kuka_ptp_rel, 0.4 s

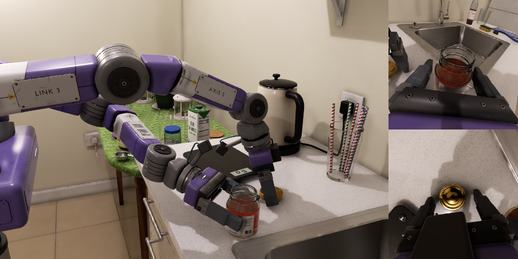R joints -1 77 -10 40 -22 50 35, 694 -199 18, 27 -12 -96, -42 -91 0, 88. L joints 7 109 63 74 -6 -27 84, 571 -299 49, 63 -74 -26, -76 -65 0, 87. Torso joints 322. Camera 266 -827 453, 32 88 -35, 94 -34 0

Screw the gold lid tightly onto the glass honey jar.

R: PTP_REL {A1 -0.05, A2 0.11, A3 -0.04, A4 0.02, A5 0.02, A6 -0.05, A7 0.11}
R: GRIP(40.0)
L: PTP_REL {A1 -0.18, A2 0.09, A3 0.13, A4 -0.40, A5 0.01, A6 0.23, A7 -0.06}
L: GRIP(48.1)
